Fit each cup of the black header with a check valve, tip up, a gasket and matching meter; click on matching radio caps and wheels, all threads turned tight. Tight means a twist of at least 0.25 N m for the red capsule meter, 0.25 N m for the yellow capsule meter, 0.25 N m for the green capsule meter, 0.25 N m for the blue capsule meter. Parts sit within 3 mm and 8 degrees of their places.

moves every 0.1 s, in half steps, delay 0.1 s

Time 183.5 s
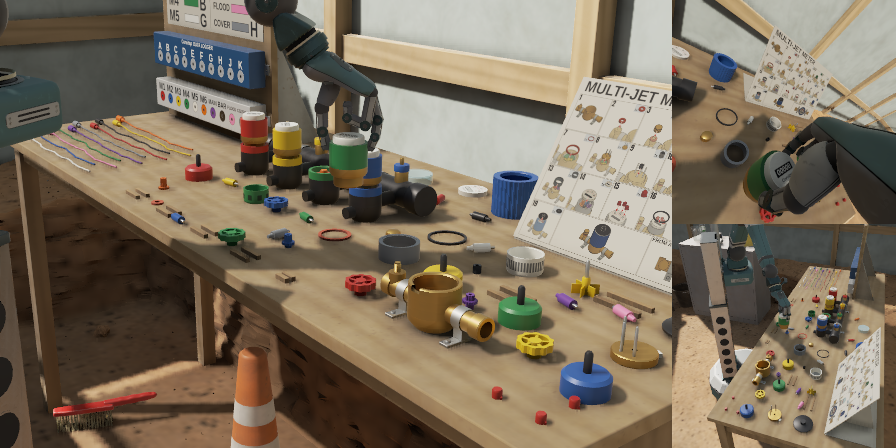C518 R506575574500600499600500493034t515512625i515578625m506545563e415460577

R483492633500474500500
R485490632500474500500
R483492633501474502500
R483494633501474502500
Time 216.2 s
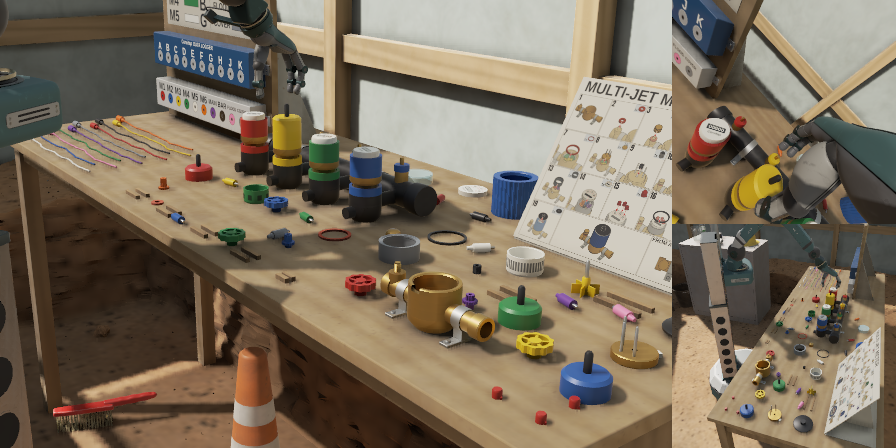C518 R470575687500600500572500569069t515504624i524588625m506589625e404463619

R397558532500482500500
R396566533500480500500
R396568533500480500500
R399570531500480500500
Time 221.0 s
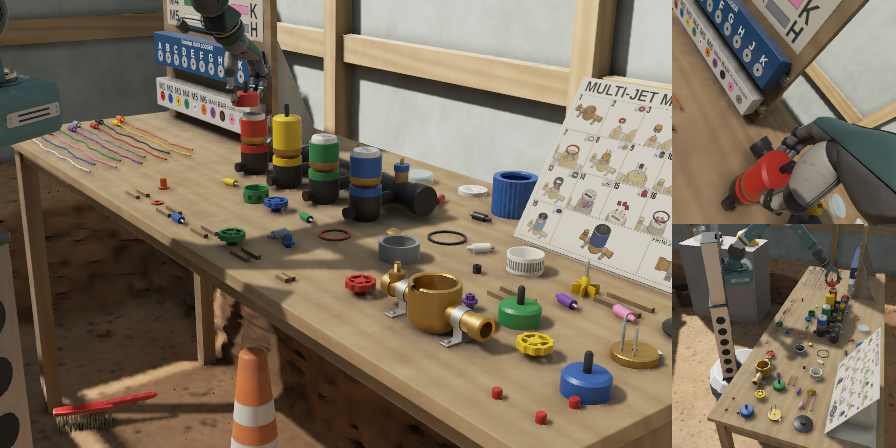C518 R455583711500600500559500581051t515513624i524579625m507580625e402471632

hold
hold
hold
hold
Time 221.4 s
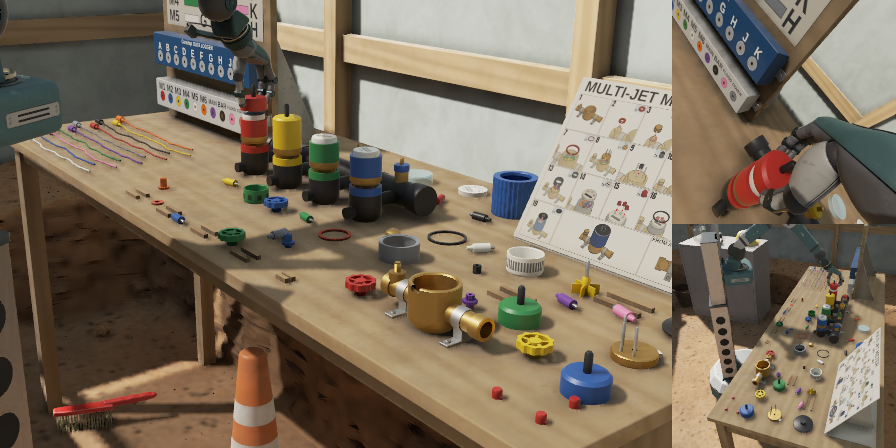C518 R458585711500600500560500580051t515513624i524579625m507580625e404474633

hold
R500512500
R498522501501502502500
R498526501
R500520500500500500500
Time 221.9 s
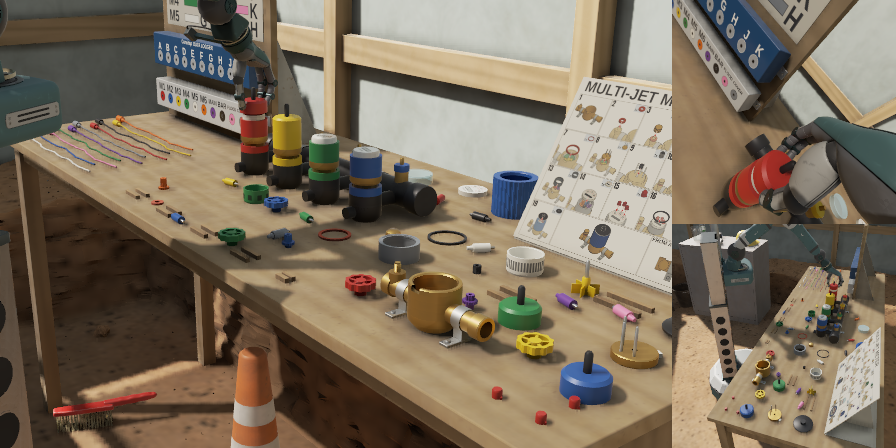C518 R458586711500600500560500580051t515513624i524579625m507580625e405475634

R500510500
hold
hold
hold
Rt503527495i499487498m499488497
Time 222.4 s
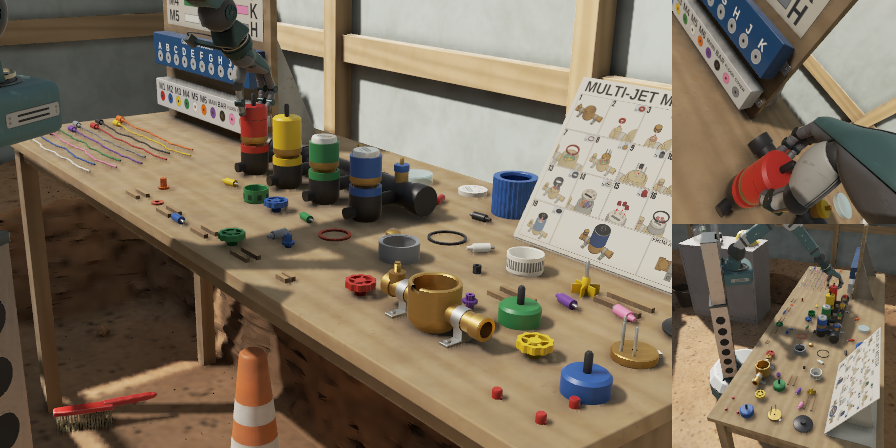C518 R458590712500600500560500580051t515513624i524579625m507580625e405476635

R500502500t504543487i498478496m499479494
R500508500t505550481i497474494m499475492
R500514500t505551480i497473493m499474491
R500520500i497473493
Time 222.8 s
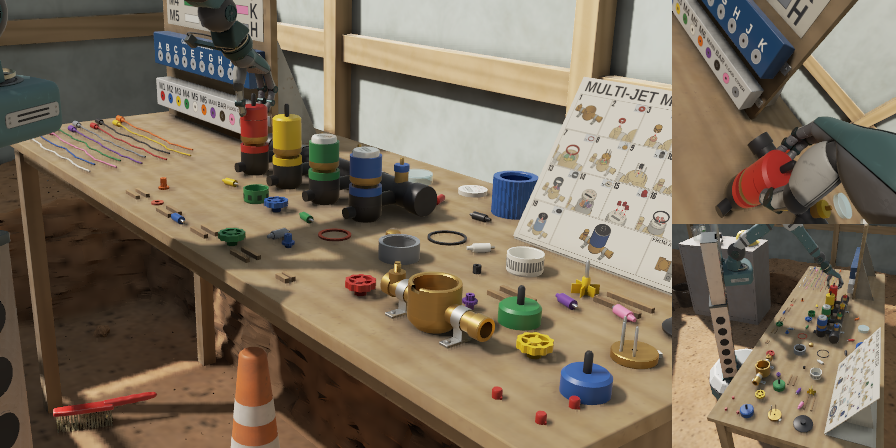C518 R458590712500600500560500580049t516515624i524578625m506579625e405476635

R500526500
R500532500
R500538500
hold
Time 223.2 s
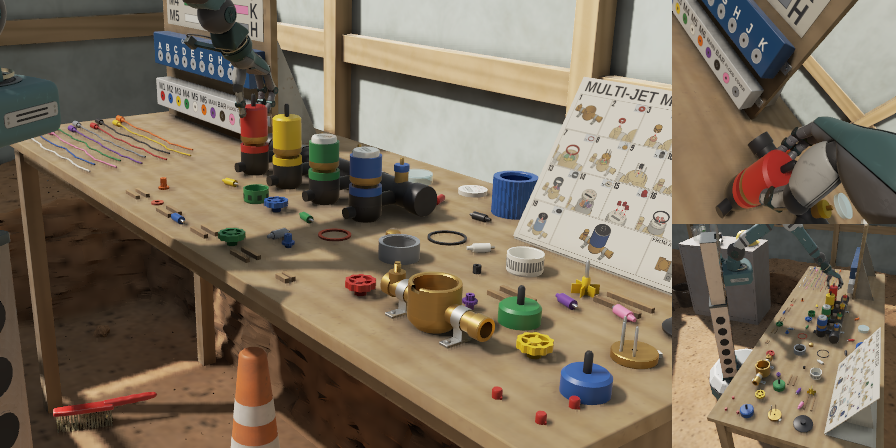C518 R458590712500600501560499580049t516514624i524578625m505579624e406477636

R500534500
R500518500
R500504500
R500502500
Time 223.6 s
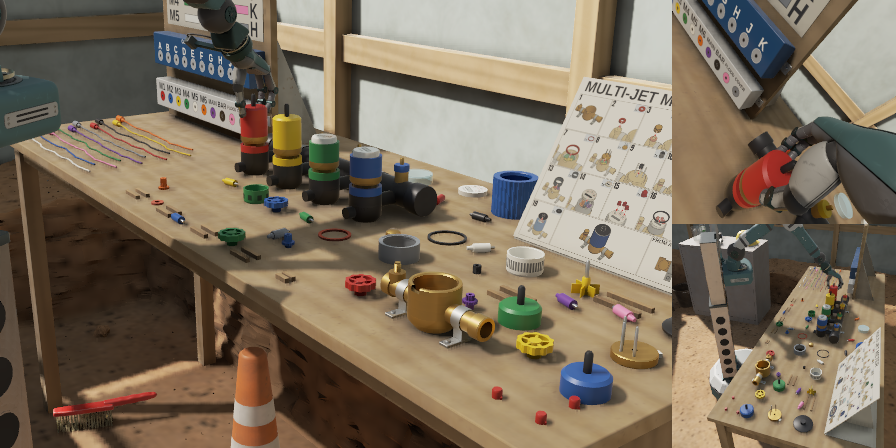C518 R458590712500600500560500580049t516514624i524577625m505578624e406477636

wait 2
R502502499t502528494i499486498m501487497
R500498500t500499500i500499500m500499500
R500488500t500498500i500502500m500502500
R499474498t500496500i500504500m499504500
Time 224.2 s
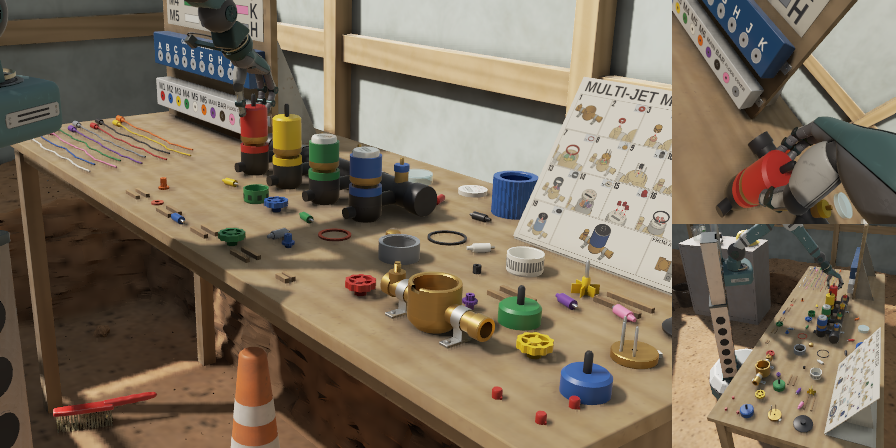C518 R458590712500600500560500580050t516513624i525578625m505579625e405477635

R497446500t500489499i500510500m500510500
R491424501500498500500t500492499i499511500m501510500
R468412511500494500500t500497500i499504500m501504500
R437412519500488500500t500502500m501498500
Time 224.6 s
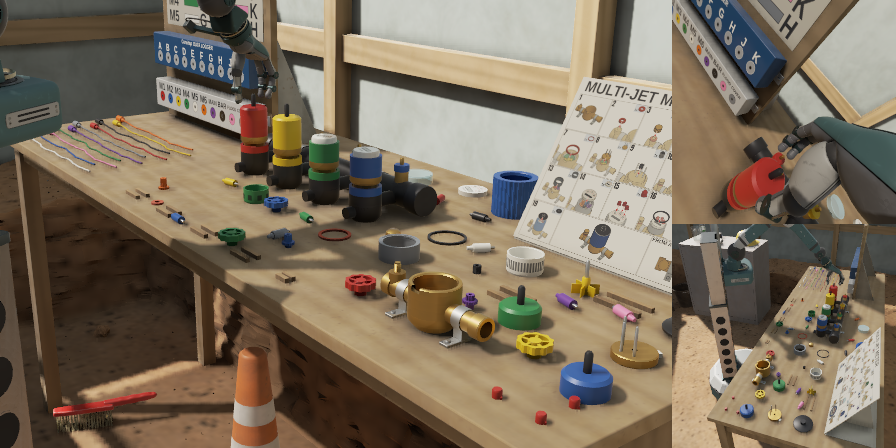C518 R457580712500600500560500580069t516504624i524587625m505588625e403471632

R404438528500482500500i500497500
R384474534500480500500t500502500
R375502539498478501500
R373512540500476500500
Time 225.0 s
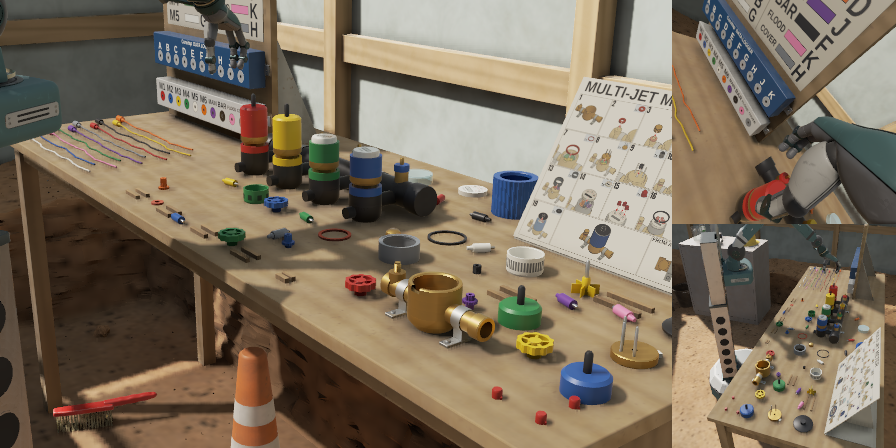C518 R440568717500600500550500586065t515506624i524587625m506586625e393463628

R371514539500476500500
R371514539500476500500
R369514541500476500500t500501500
R369514541500476500500
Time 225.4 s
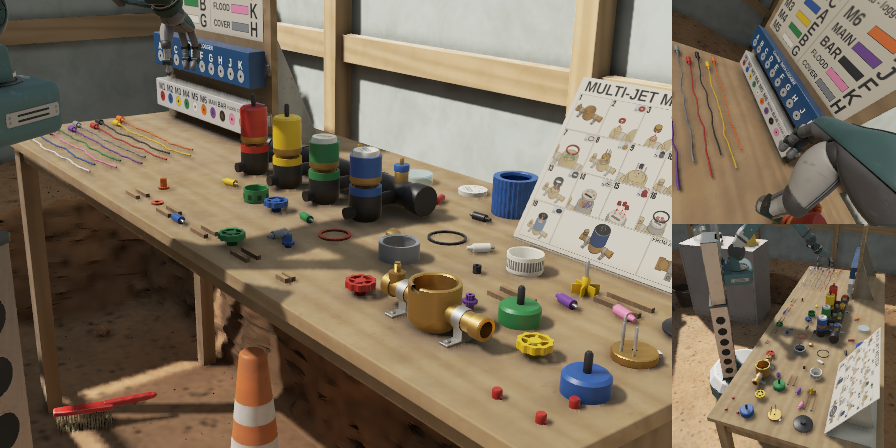C518 R418570723500600500537500593065t515506624i524586625m506586625e384463631

R368514539500476500500
R369514538500476500500
R369514538500476500500
R372514538500476500500
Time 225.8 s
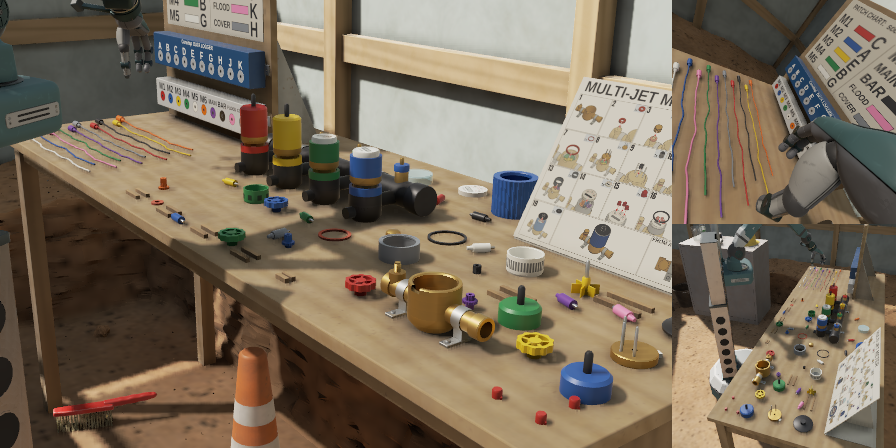C518 R388573732500600500517500598064t516507624i524586625m506586625e375464636

R386512533501480502500
R408508527501484502500
R434506518501490502500
R457504512500492500500
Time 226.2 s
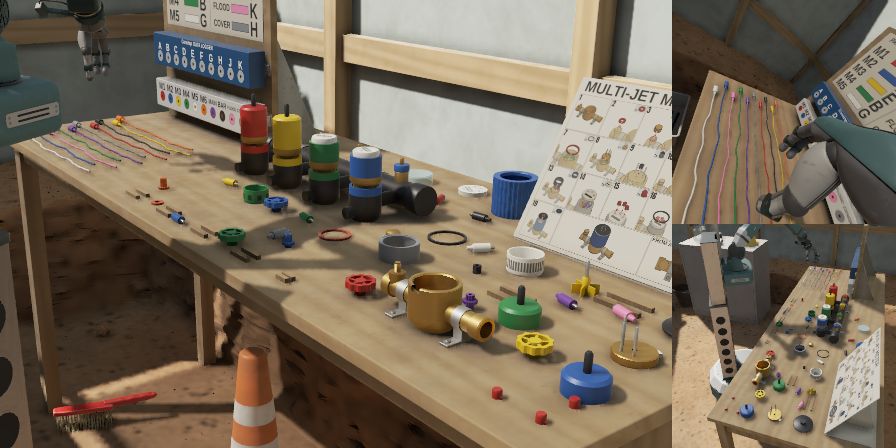C518 R366576739500600500503500600064t516507624i524586625m506586625e367468641

R476502505
hold
hold
R500500500
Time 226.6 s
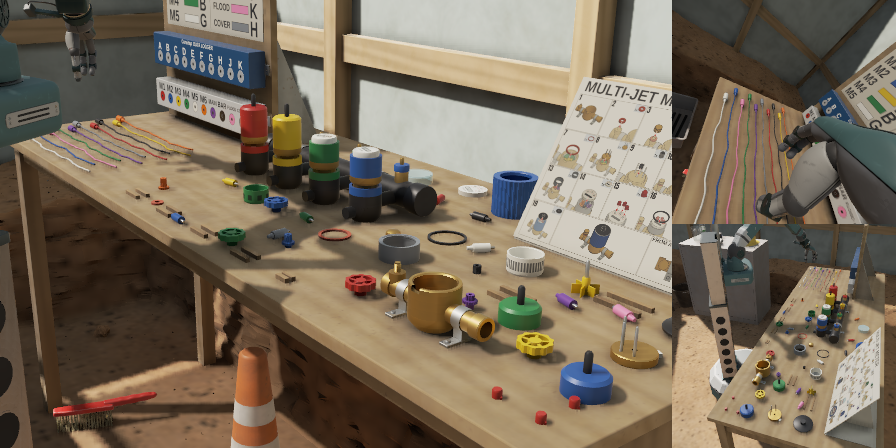C518 R360576741500600500499500600064t516507624i524586625m506586625e365469642

hold
B500500497
B500500493
B500500487
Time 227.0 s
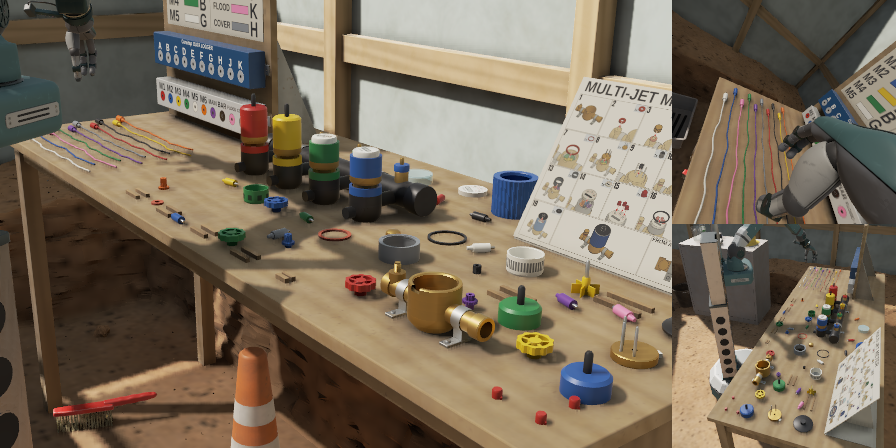C518 R361576741500600500500500600064t516507624i524586625m506586625e365469642

B500500482
B500500477
R502500499 B500500472
B500500467
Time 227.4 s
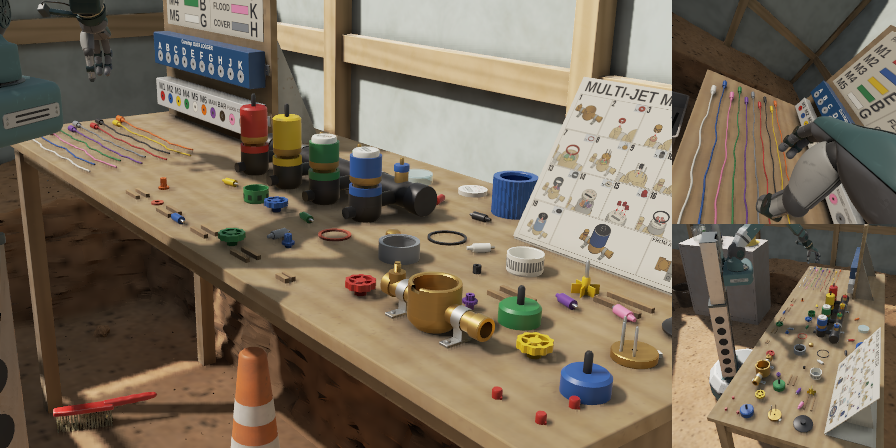C518 R369576740500600500504500600064t516507624i524586625m506586625e368469642

B500500462
B500500457
R503500500 B500500452
B500500448
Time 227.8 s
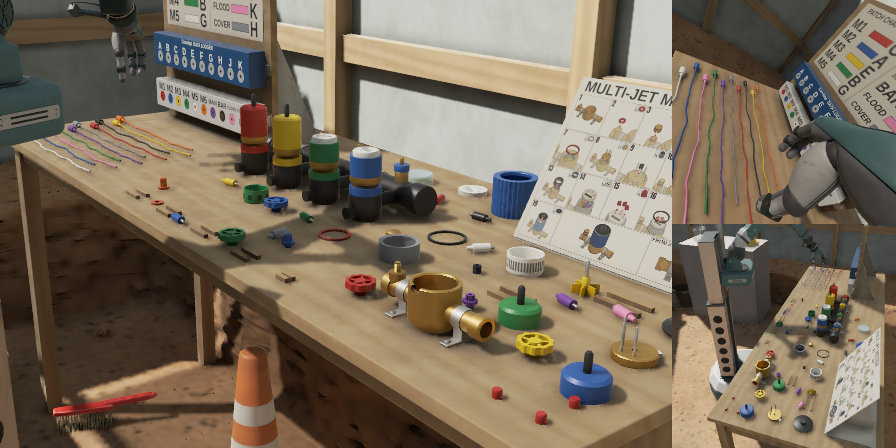C518 R390576738500600500516500599064t516507624i524586625m506586625e376469640

B500500444
B500500440
B500500436
B500500432
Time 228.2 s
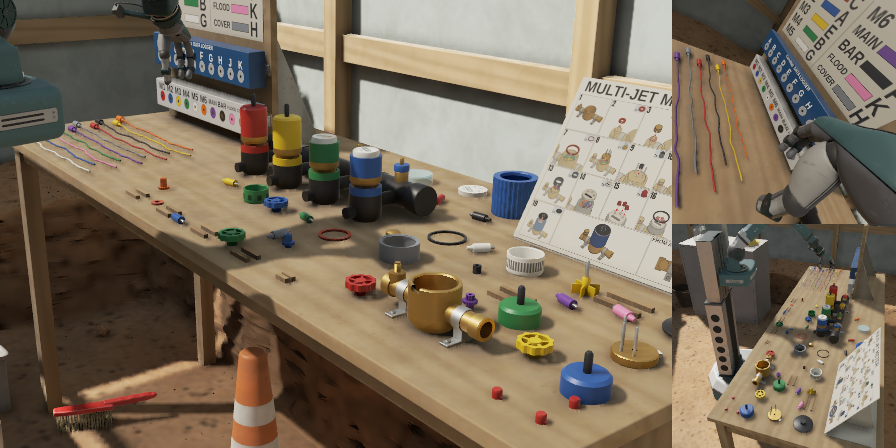C518 R418576731500600500532500595064t516507624i524586625m506586625e388469637

B500500428
B500500425
B500500422
R502498499 B500500420
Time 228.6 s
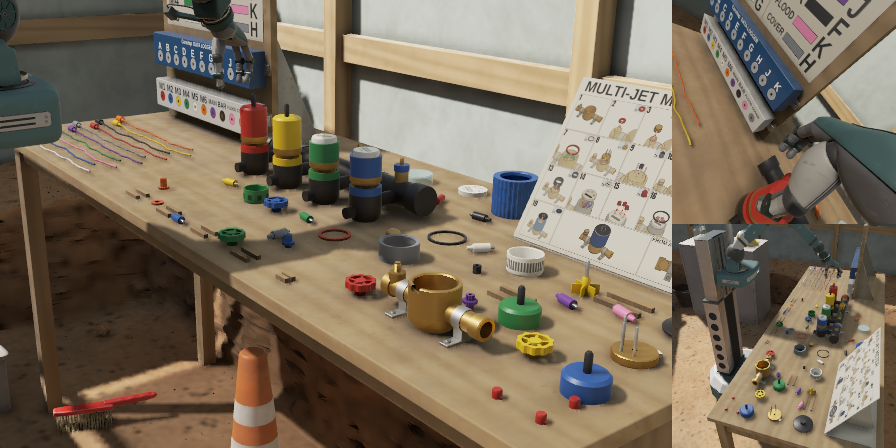C518 R450576715500600500551500586064t516507624i524586625m506586625e401469630

B500500418
B500500416
B500500413
B500500411
